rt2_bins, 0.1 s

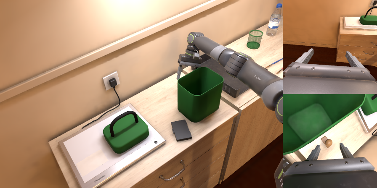R 432 -706 114, 21 37 -91, 92 23 31, 66. L 557 294 162, 70 -51 -50, -63 -76 -12, 110. Camera 386 275 940, 21 -70 -68, -98 -19 -11

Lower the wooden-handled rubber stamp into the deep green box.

0 128 128 125 128 128 128 102 128 128 128 128 128 128 0
